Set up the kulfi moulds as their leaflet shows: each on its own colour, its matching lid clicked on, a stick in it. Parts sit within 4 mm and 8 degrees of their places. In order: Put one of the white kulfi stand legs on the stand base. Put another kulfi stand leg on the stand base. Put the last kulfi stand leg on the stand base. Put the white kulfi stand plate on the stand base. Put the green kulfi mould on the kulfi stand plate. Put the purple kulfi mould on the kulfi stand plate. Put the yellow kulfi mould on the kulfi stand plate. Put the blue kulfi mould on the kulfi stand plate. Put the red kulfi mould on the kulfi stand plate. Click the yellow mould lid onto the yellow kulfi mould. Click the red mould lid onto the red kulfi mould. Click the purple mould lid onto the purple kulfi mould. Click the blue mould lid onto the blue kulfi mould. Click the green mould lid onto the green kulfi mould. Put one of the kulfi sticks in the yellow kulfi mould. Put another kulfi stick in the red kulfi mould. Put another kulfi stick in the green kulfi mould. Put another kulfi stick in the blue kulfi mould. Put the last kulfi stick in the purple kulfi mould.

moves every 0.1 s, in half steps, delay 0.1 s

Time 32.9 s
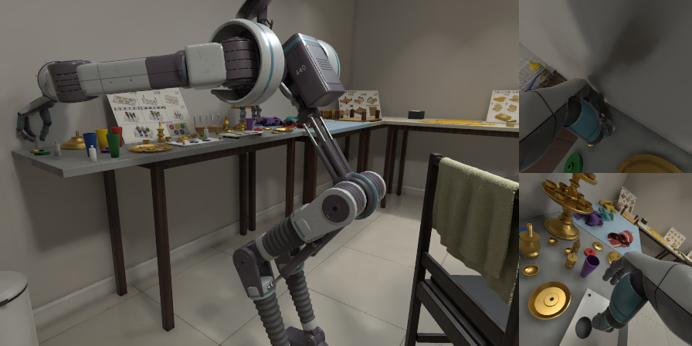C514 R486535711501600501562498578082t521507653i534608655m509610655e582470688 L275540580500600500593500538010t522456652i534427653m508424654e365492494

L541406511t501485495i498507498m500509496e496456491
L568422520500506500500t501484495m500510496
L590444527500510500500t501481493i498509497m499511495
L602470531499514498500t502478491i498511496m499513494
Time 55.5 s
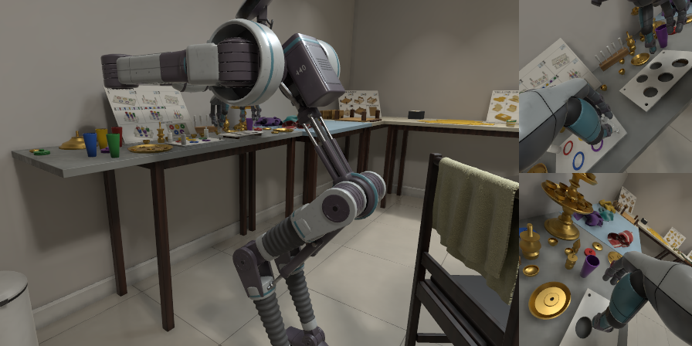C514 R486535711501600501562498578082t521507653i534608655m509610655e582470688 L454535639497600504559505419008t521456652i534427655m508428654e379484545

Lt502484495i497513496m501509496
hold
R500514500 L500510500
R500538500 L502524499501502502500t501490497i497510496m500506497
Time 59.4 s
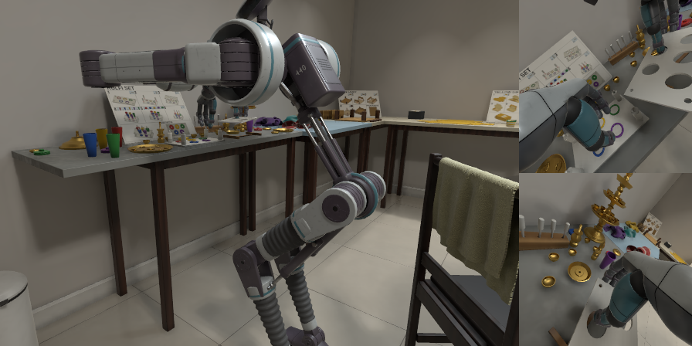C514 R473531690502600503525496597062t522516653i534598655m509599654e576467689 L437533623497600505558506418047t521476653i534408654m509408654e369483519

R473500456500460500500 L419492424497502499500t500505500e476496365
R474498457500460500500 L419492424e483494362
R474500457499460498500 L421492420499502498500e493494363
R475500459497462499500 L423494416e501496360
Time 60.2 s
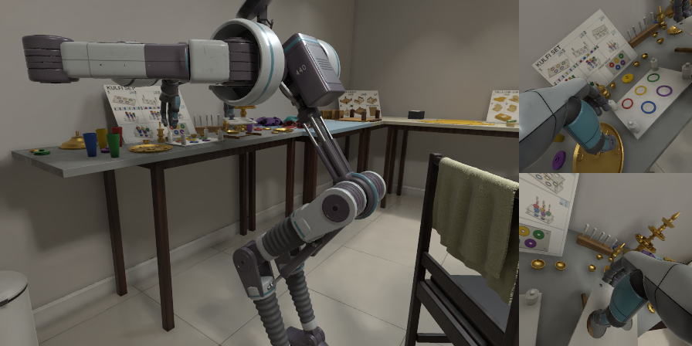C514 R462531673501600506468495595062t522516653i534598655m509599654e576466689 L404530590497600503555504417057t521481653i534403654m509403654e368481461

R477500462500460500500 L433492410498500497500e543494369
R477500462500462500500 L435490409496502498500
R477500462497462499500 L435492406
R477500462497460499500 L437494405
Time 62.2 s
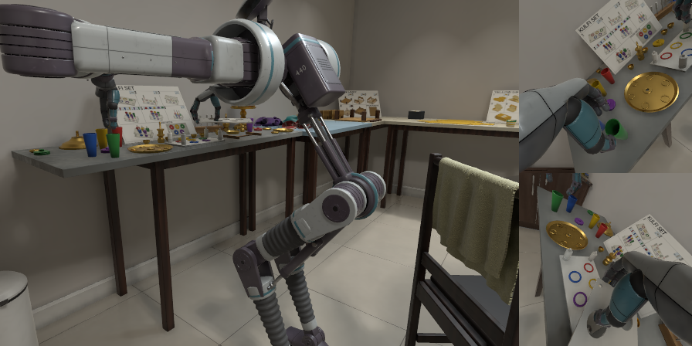C514 R437531633496600507402498481062t522516653i534598655m509599654e564462690 L370526538499600500553500415057t521481653i534403654m509403654e402481402

R472500458499460498500
R471500457501460497500
R472500454502460499500e440488499
R469498453500460500500e438486498
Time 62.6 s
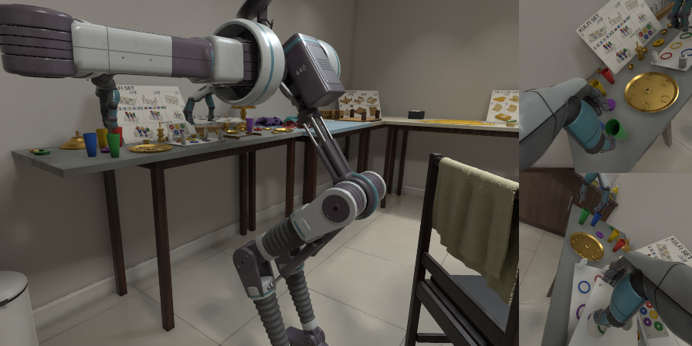C514 R431531624495600507411499454062t522516653i534598655m509599654e553460691 L370526538499600500553500415057t521481653i534403654m509403654e402481402

R468500452499462498500
R466500448501462497500
R464502442502460499500
R462506439502462499500e415504491
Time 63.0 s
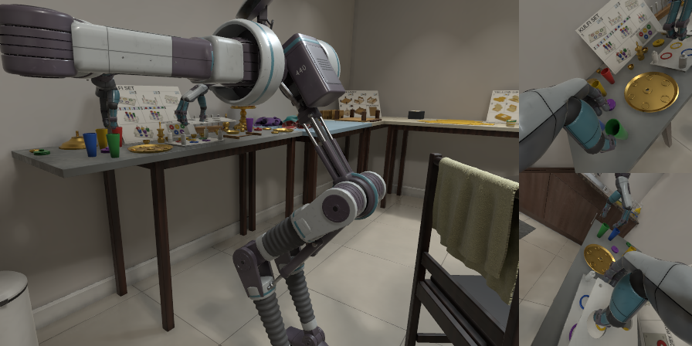C514 R424531613494600506428500431062t522516653i534598655m509599654e539460690 L370526538499600500553500415057t521481653i534403654m509403654e402481402

R464514445499476498500e424504490
R470520455e441504491
R485514474e467502493
R496506491
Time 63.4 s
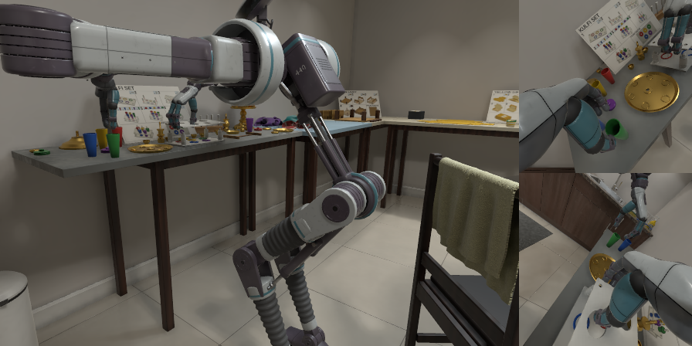C514 R418535604495600504436500423062t522516653i534598655m509599654e526461688 L370526538499600500553500415057t521481653i534403654m509403654e402481402

R501498502501500502500
hold
R500502500500500500500 L500504500
R500512500494500494500 L500518500
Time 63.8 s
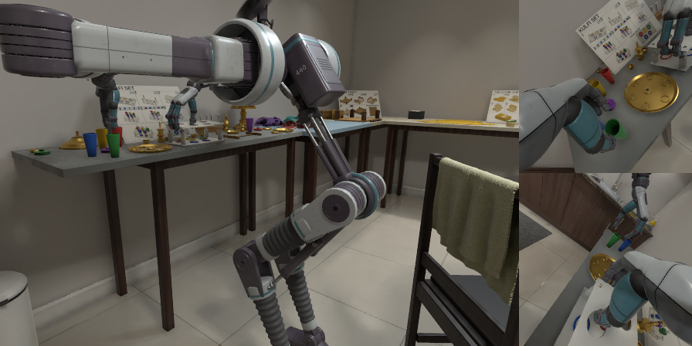C514 R418535604494600504436500423062t522516653i534598655m509599654e526461689 L370526538499600500553500415057t521481653i534403654m509403654e402480402

R500522500490500492500 L502534499
R499520503493500493500 L502544499
L502544499t500497500i500502500m500501500
L502536499t500493500i500505500m500505500
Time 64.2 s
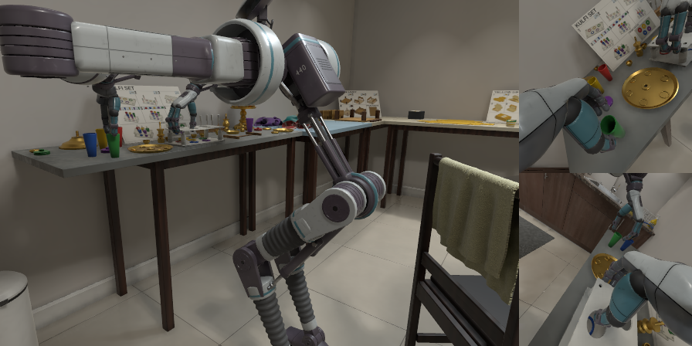C514 R418538604499600499436499423062t522516653i534598655m509599654e525465689 L370534538499600500553500415056t521480653i534403654m509403654e403481402

L501528497t500490500i500508500m500508500
L499516498t500489500i500510500m500510500
Lt500491500i500511500m500511500
Lt500496499i499503499m500502499
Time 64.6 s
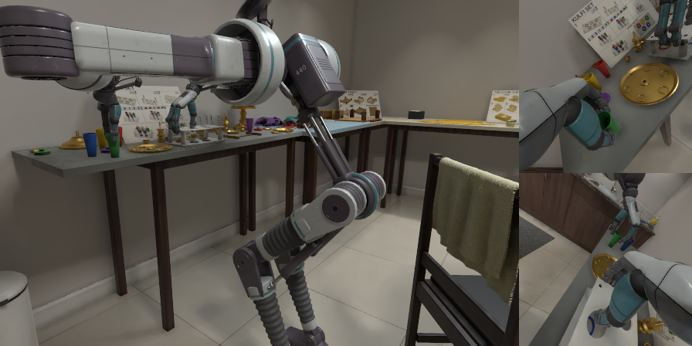C514 R418538604499600499436499423062t522516653i534598655m509599654e525465689 L370538538499600500553500415036t521470653i534413655m509413654e403482402

Lt501486496i499506498m500505498
Lt502474492i498510497m499508496
Lt503474492i499512497m499511496
Lt502475493i498514497m499513496
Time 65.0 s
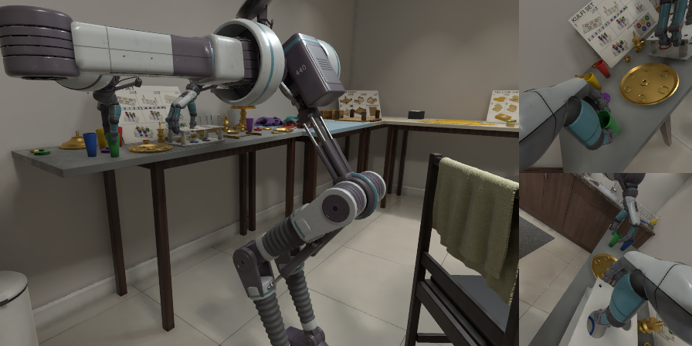C514 R418538604499600499436499423062t522516653i534598655m509599654e525465689 L370538538499600500553500415033t522466652i534413654m508413653e403482402

Li498515497
hold
hold
hold
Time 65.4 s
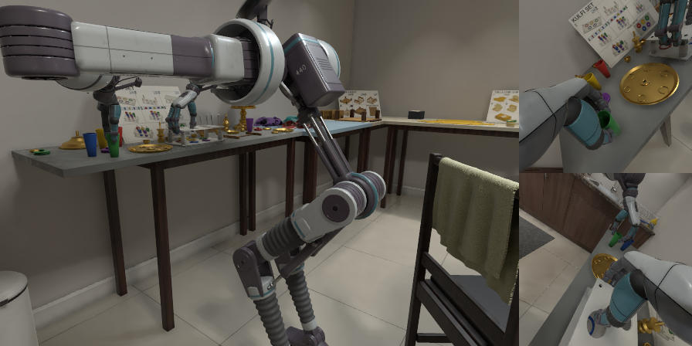C514 R418538604499600499436499423062t522516653i534598655m509599654e525465689 L370538538499600500553500415032t522467652i534414654m508414653e403482402

hold
hold
L500498500
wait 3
R496498498
R495500496
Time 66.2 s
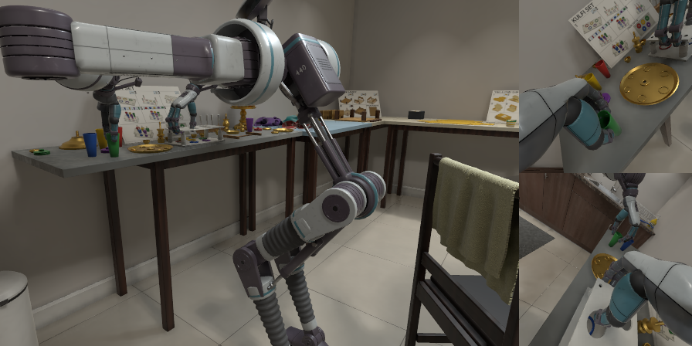C514 R418538604499600499436499423062t522516653i534598655m509599654e525465689 L370538538499600500553500415032t522467652i534414654m508414653e403482402

hold
R499504498
R500504500
R500506500
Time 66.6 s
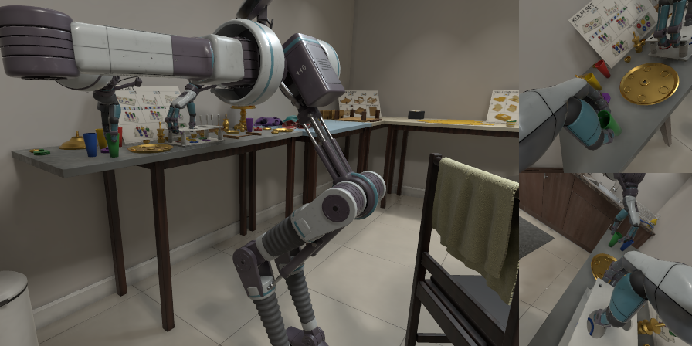C514 R418539603499600499436499423062t522516653i534598655m509599654e524465689 L370538538499600500553500415032t522467652i534414654m508414653e403482402

R500508500
R500512500
R500514500e498502501
R500512500e497500499
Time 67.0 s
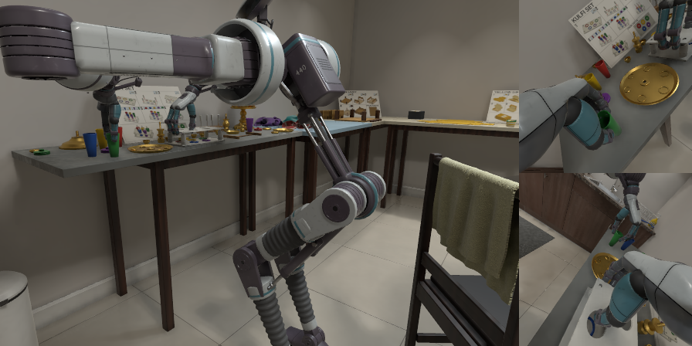C514 R418541603499600499436499423062t522516653i534598655m509599654e524466689 L370538538499600500553500415032t522467652i534414654m508414653e403482402

R500506500e497498499
R500502500e500498500
Re500498500
hold
Rt502524497i499488499m499488498
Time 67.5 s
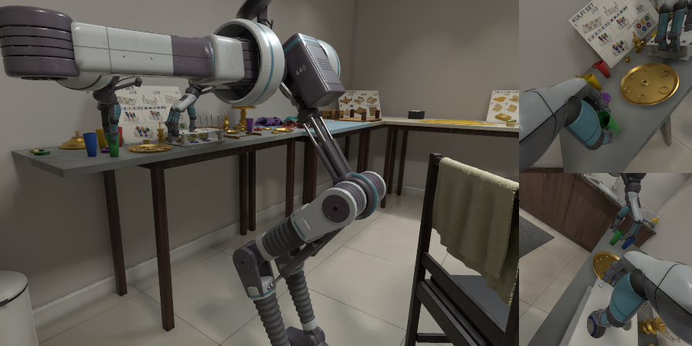C514 R418542603499600499436499423064t521515654i534599655m509599655e524466689 L370538538499600500553500415032t522467652i534414654m508414653e403482402

Rt500508500i500496500m500496500
Rt500499500i500501500m500501500
Lt501475493
Ri500501500
Rt500500499i500501500m500501500
Rt500498500i500503500m500503500
Rt500494500i500507500m500507500
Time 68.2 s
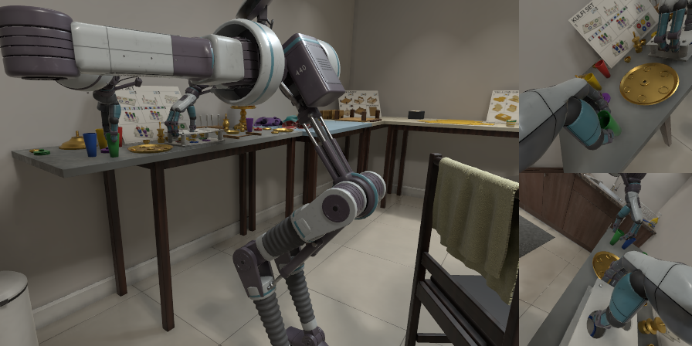C514 R418542603499600500436499423067t521513653i534601655m509601655e524466689 L370538538499600500553500415032t521467652i534415654m508414653e403482402

Ri500506500m500506500
Rt500498500i500503500m500503500
hold
hold
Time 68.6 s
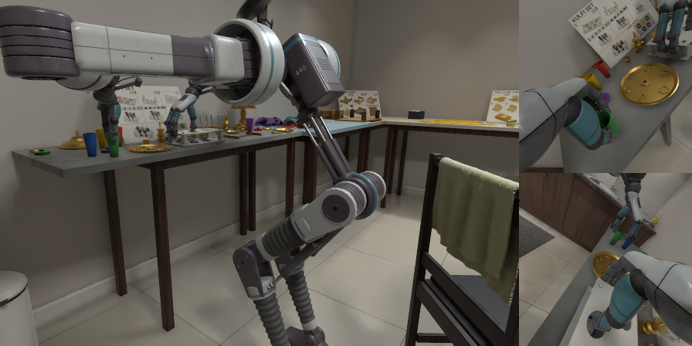C514 R418542603499600500436499423076t521510653i534606655m509606655e524466689 L370538538499600500553500415032t521467652i534415654m508414653e403482402

Rt500501500
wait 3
R500496500
R500474500
R503454505t500502500i500499500m500498500 L501494502
R517454532500510500500t500505500i500495500m500495500e545478506 L503470505
R532468563500522500500i500492500m500495500e580480512 L508442512
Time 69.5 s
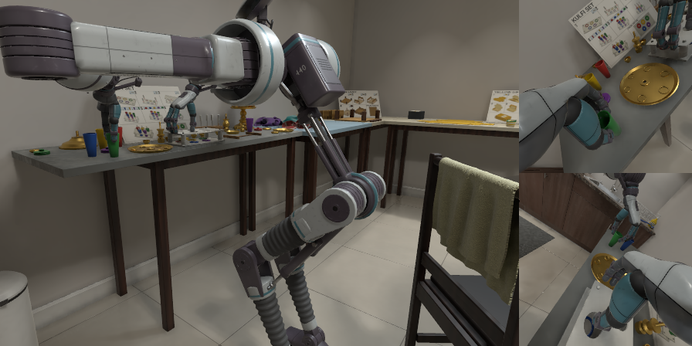C514 R418536604499600500436499423075t522510653i534606655m509606655e528463689 L370537538499600500553500415032t521467652i534415654m508414653e403481402

R545482586498532501500t500505500i500495500m500495500e601490512 L521424536
R551492591497538499500t500504500i500495500m500495500e606500509 L536426562500500500500
R545496590499540498500t500504500m500495500e603498504 L546442585e434486575
R542498585502538499500t500504500e594500500 L550466594500498500500e425484590
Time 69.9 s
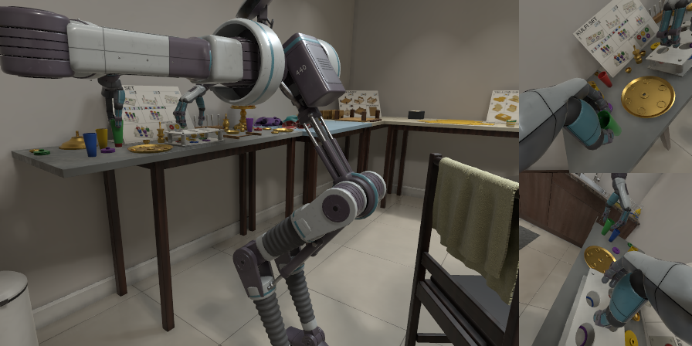C514 R427533621499600499419498441063t522516653i534599655m509599655e549462691 L376523547499600500553501415032t521467652i534415654m508414653e394480411

R539496577502538499500t500506499i499497499m500497499e587500498 L553482599500496500500e422484604
R539496573500538500500t499500500i500499500m500500499e580506495 L557494601500496500500e424490617
R537496571500538500500t499500500e575508494 L560496602500496500500e428490620
R537496571502538499500t500499500m500501500e571508491 L559498600500496500500e438486627
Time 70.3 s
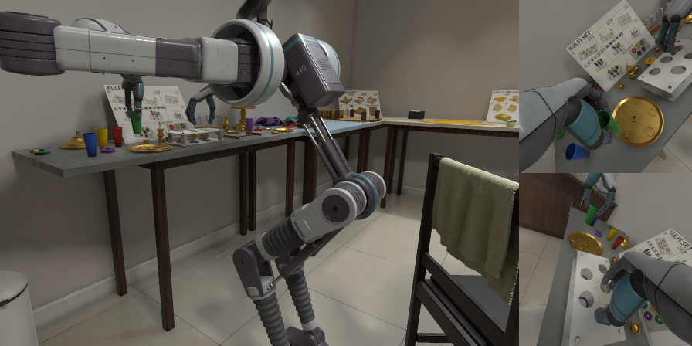C514 R435532637499600499406498465056t521520653i534596654m509596654e566463690 L387519567499600500555501417032t521467652i534415654m508414653e378477434

R536496569502540499500e565510490 L556498600500494500500
R534496566500540500500e560514489 L556498600501494502500
R534496566500538500500e557514489 L559498600501496502500
R533498564502538499500e548514490 L559498600501496502500
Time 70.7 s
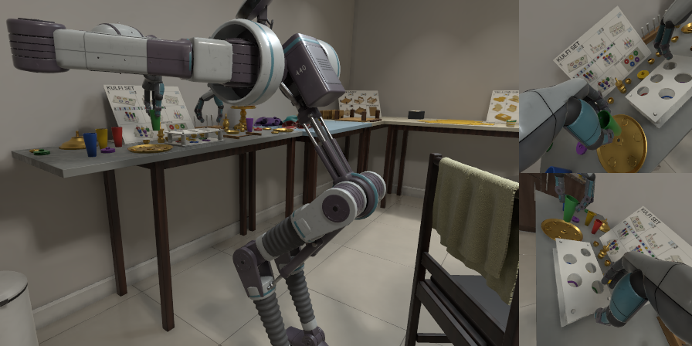C514 R442531651499600499400499493057t521520653i534597655m509597654e579466688 L399519587499600500559501419032t521467652i534415654m508414653e368474462

R533498564502538499500e543510489 L557498601501494502500
R534498562502538499500 L556498600
R534498562500538500500 L558498598500496500500
R534494562500538500500 L558496598502494499500e506492640
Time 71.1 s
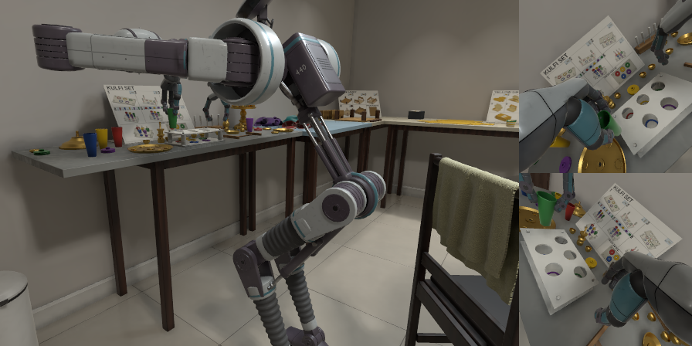C514 R449531665499600499402499521057t521520653i534597655m509597654e589469686 L411518608499600501561501421032t521467652i534415654m508414653e365472492

R532496563502538499500e531508489 L557498601503494501500e514486634
R532496563502540499500 L556498600501496502500e522486632
R531494561502540499500 L556494600501496502500e528486625
R534500562502538499500 L556502595e533494619
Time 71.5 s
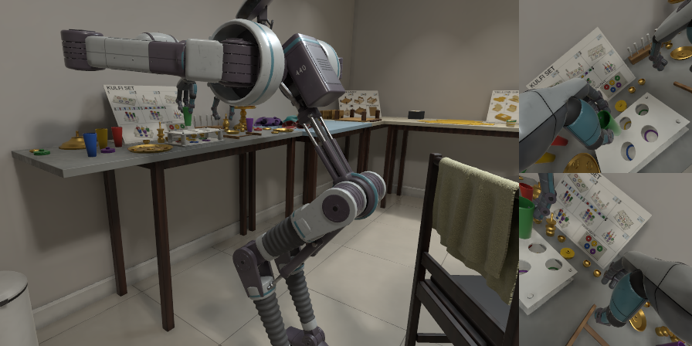C514 R456530678499600499412499547057t521520653i534597655m509597654e595470683 L423518629499600501565501424032t521467652i534415654m508414653e369470520

R532498563502538499500 L548498583503498501500
R533498564502538499500 L536500562
R533496564502538499500 L519498533
R533496564502538499500
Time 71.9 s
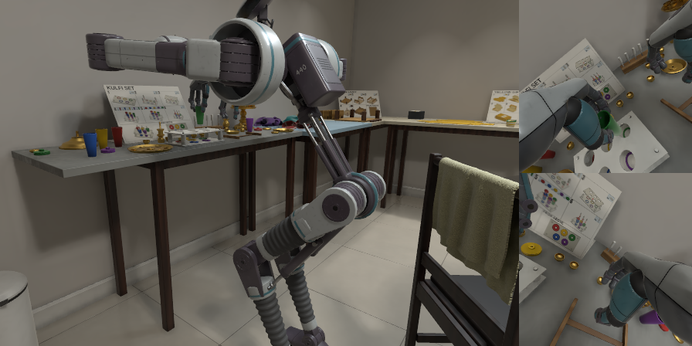C514 R463529691499600499428500570057t521520653i534597655m509597654e599472682 L433517644499600501566501425032t521467652i534415654m508414653e375469535

R534496566502540499500
R535496568502540499500 Li498514496m501511497
R537496571502538499500
R538498576501538497500e503496498
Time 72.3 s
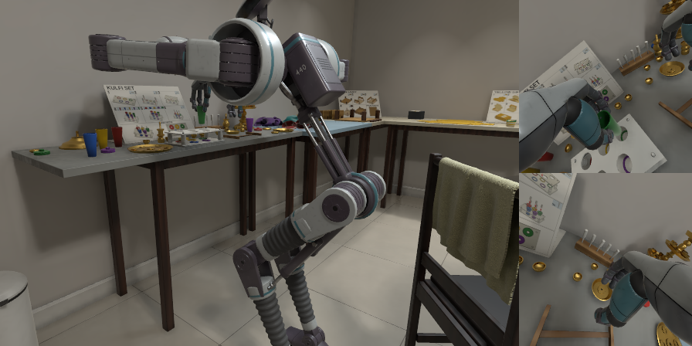C514 R470529705499600500451500587057t522520653i534597655m509597654e601474681 L433517644499600502566502425032t520467652i534415654m509414654e375469535

R540498579501538497500e500494500
R540494582502538499500e500496500
R543494587502540499500e498498501
R545496590501538497500e497498502
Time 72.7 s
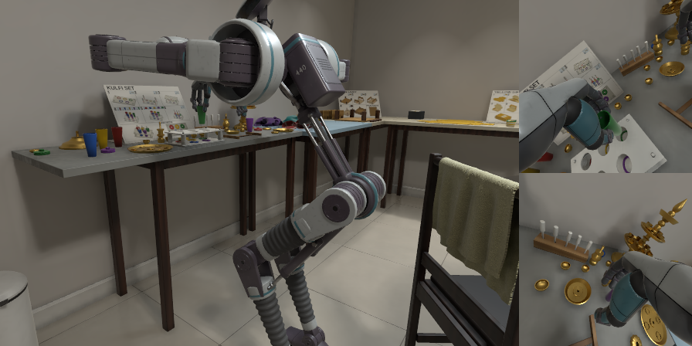C514 R479528722499600499476500597057t522520653i534597655m509597654e601473681 L433517645499600502566502425032t520467652i534415654m509414654e375470535

R541498581501530497500e492496503
R532498563502522499500
R518498534502512499500
hold
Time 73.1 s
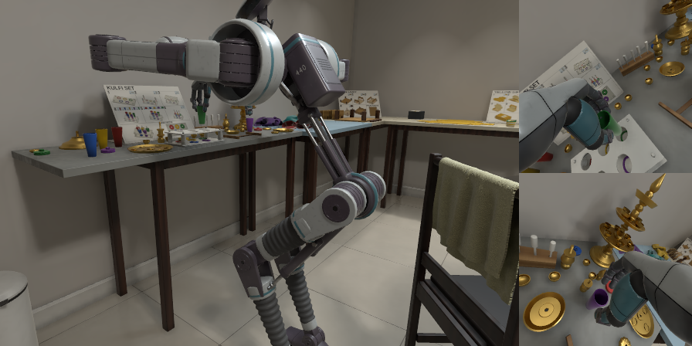C514 R486527737499600499497501600057t521520653i534597655m509597654e601473681 L433517645499600502566502425032t520467652i534415654m509414654e375470535

R500500500
hold
R500504500 L500504500
R498518501 L501516502498498501500
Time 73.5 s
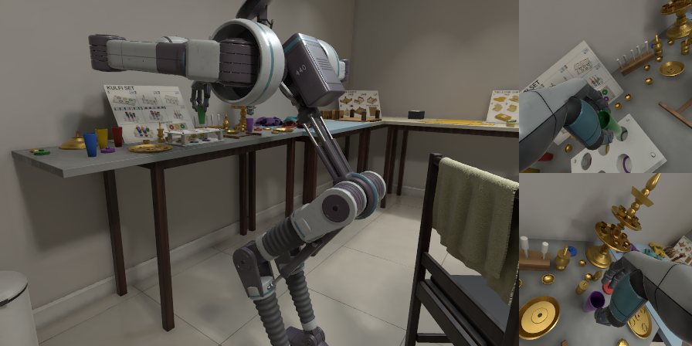C514 R487527737500600500497500600057t522520653i534597655m509597654e600473681 L433517644499600502566502425032t520467652i534415654m509414654e375470535

R497534499 L503532501497498502500e505504511
R497544499 L503542501
R499544498t500502501i500498500m500499501 L500546500t504475493m499512496
R500538500t500505501i500494500m500495501 L499548498
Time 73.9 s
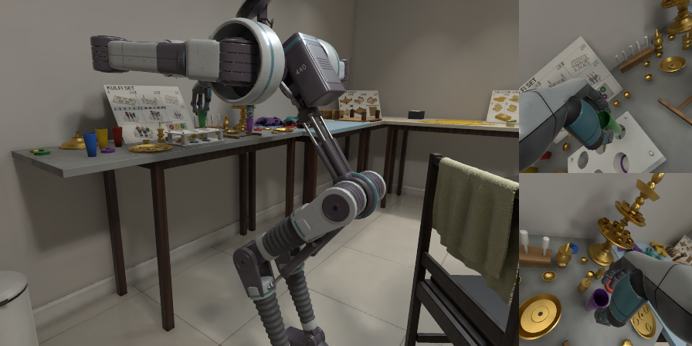C514 R486534737500600499497501600057t522520653i534596655m509597654e600473682 L433524645498600500566501425032t520467652i534415654m509414654e375473536

R500528500t500509500i500491500m500492500 L499546498
R500516500t500511500i500489500m500490500 L500540500
Rt500510500i500494500m500489500 L500534500e497516499
Rt500503500i500494500m500495500e502500496 L500524500e501506502
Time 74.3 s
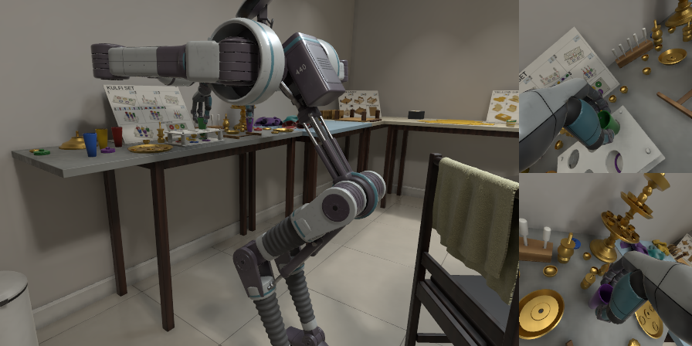C514 R486539737500600500497500600038t522529653i534587655m509588655e600475682 L433533645498600500566501425032t521467653i533415654m508415654e375478537

Rt500500499i500498500m500499500 L502516499
Rt501510497i499493498m500497498 L500508500
Rt502522494i498489497m499491496
Rt503529492i498485496m499487495 L500504500
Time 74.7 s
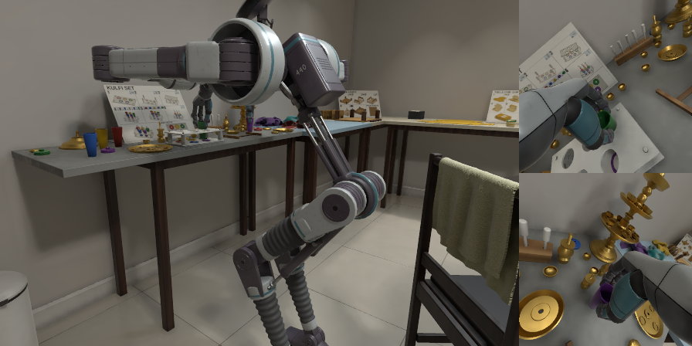C514 R486539737500600500497500600034t521530653i534585655m509584654e600474682 L433536645498600500566502425032t522467653i533415654m508415654e375479537

hold
Rt503528492i498484496
hold
Rt502521494i498487496m500491497
Rt502518496i498489498m500493498
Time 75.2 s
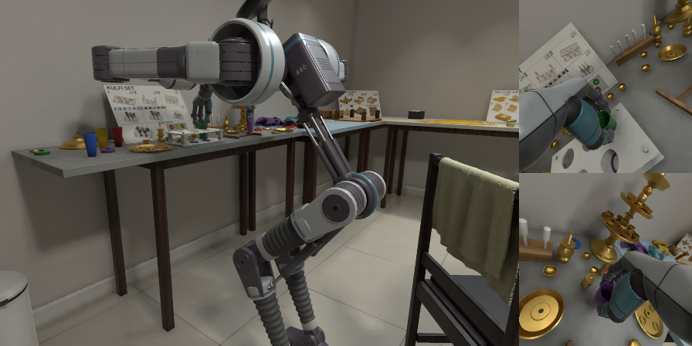C514 R486539737500600500497500600031t521532653i534584655m509583654e600474682 L433536645498600500566502425032t522467653i533415654m508415654e375479537

Ri498489497
Rt502518496 Lt502475492
hold
Rt502517496i499490498m500493498
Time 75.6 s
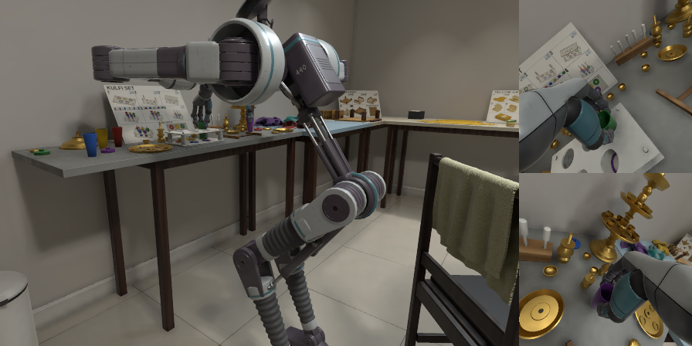C514 R486539737500600500497500600032t521531653i534584655m509583654e600474682 L433536645498600500566502425032t521467652i533415654m508415654e375479537

Rm500494498
hold
Rt502516496
hold
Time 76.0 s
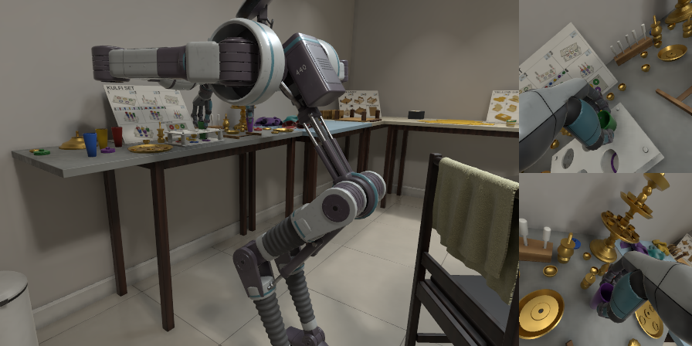C514 R486539737500600500497500600032t521531653i534584655m509583654e600474682 L433536645498600500566502425032t521467652i533415654m508415654e375479537

R499484498t502515496i498491497 Lt500487497i499507498m500506498
R497456495 L500500500t500500501i500501500m500501500
R486434476500496500500t502516496i498490497 Lt500501500i500499500m500499500
R475428447500492500500t503519496i498489498m500493498
R464440421500484500500t503522494i498487497m500491497 Lt500500499i500499500m500499500
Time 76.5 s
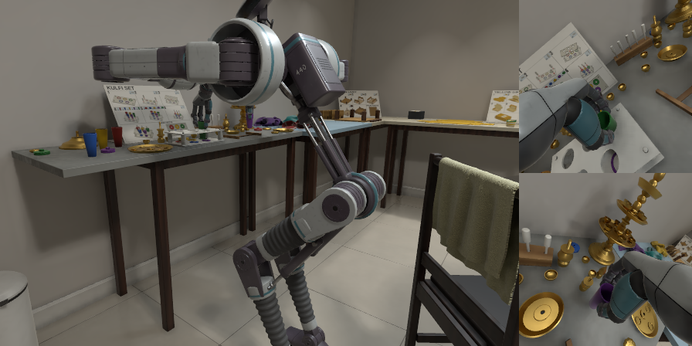C514 R485530734500600500495500600032t521531653i534584654m509583654e600473682 L433536645498600500566501425036t521470653i534414654m508414654e375479537

R458460403500474500500t503525493i498486496m500490496 Li500499500m500499500
R454480398500466500500t503527492i498484495m499488496 Lt500504500i500495500m500495500
R455492400500462500500 Lt500510500i500490500m500490500
R457496406498460501500i498485496m500489496 L500486500t500509501i500492500
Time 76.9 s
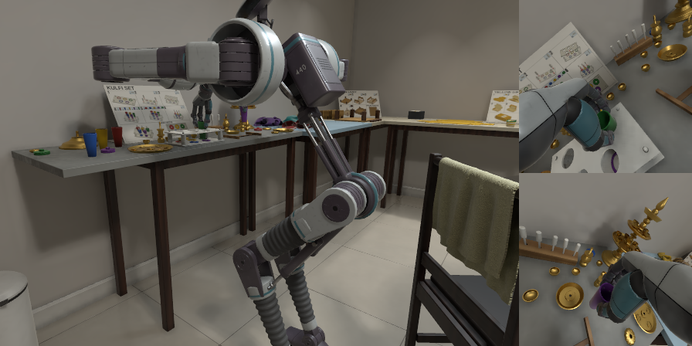C514 R476522715499600501476499597031t521532653i534584655m509583654e599472682 L433536645498600500566501425041t521472652i534410654m508410654e375479537

R459496409497460499500 L500462500i500496500m501496500
R460496411497460499500 L483450489
R463498414498460501500t503526493m499490497 L455462468t500502500i500499500m501500500e480478448
R464498416498460501500e489490502 L427480448e470484414
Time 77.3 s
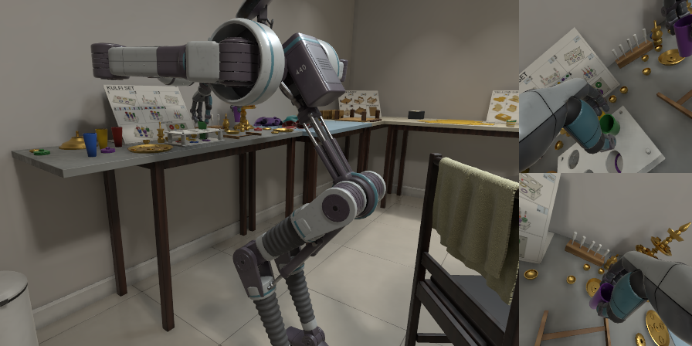C514 R468521696500600501450499587031t521532653i534584655m509583654e597472683 L431529643498600500566502425055t521480653i534404654m509404654e373475532

R462496417498458501500t503525493i498486496 L410492437500498500500e467494395
R462492417498458501500t503524494m500491497 L405494433e472502392
R466500419498460501500t503523494i498487497 L406502430499498498500e476510387
R464498421498460501500t503522494m500492497 L405498433499498498500e482508390
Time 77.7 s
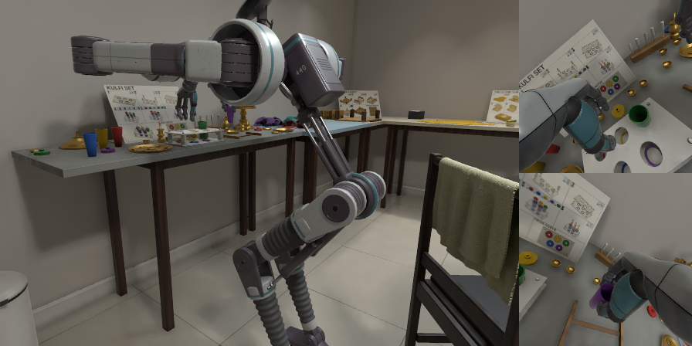C514 R461520679500600501427499569031t521532653i534584655m508583654e594470684 L413527630498600500567502426057t521481653i534403654m509404654e367475510

R462496420498460501500 L405496433e487502386
R462500417498460501500t502521494 L404500431500498500500e493506392
R461496416498460501500t502520495i498488497 L405496433500496500500e498502396
R462498410498460501500 L405500433e502508398
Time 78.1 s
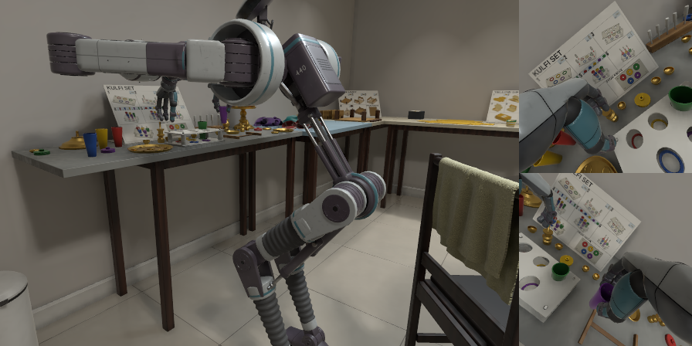C514 R453520662499600501411499546032t521532653i534584655m508583654e587467686 L393526617498600500568502427057t521481653i534403654m509404654e365476487

R458496408498460501500 L405498433500496500500e507504402
R457500402497462499500 L404500431e510508402
R453496397498462501500 L405498433502498499500e514506409
R458498403500466500500 L404500431501498497500e517504417
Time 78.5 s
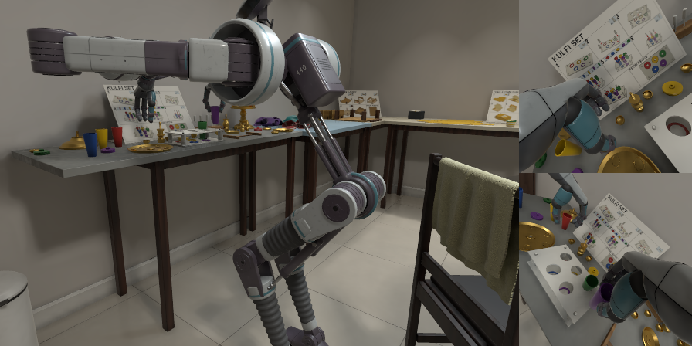C514 R445519643499600500402499519032t521532653i534584655m508583654e574462689 L373526603498600500569501428057t521481653i534403654m509404654e367477467

R464496421500474500500 L404496431
R477500448498486501500 L407498432500498500500
R489500476498494501500 L407500432
L415500441500496500500e518500447
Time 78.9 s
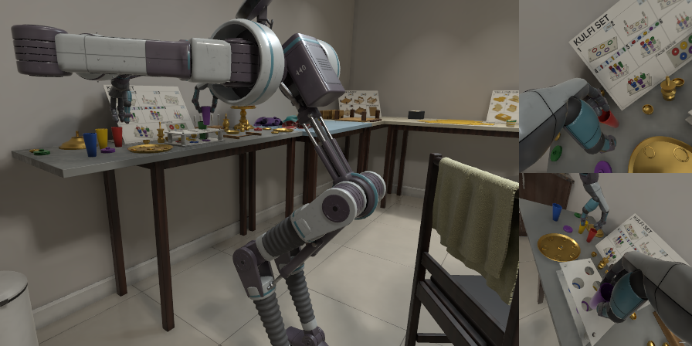C514 R439519628499600501400499504032t522532653i534584655m508583654e563459690 L353526589499600500570501429057t521481653i534403654m509404654e371479452

L431500450
L455496468
L479502483
L496500498
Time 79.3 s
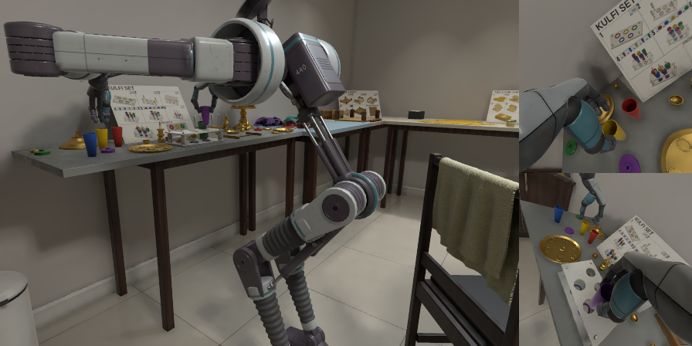C514 R439519628499600501400499503032t521532653i534584655m508583654e563459690 L341525580500600500571500430057t521481653i534403654m509404654e373479446

hold
hold
hold
R502516499497500502500 L500518500
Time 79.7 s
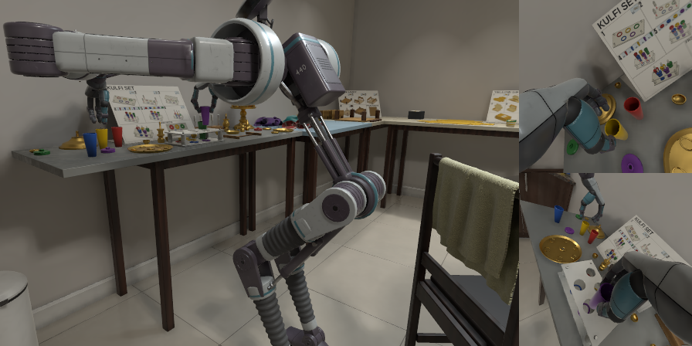C514 R439519628499600500400499503032t521532653i534584655m508583654e563459690 L341526580500600500571501430057t521481653i534403654m509404654e373479446

R504532499496500505500 L498536501
R504544499 L500548500
R501546502 L500544500t500498500i500502500m500501500
R500548500 L500538500t500494500i500505500m500505500
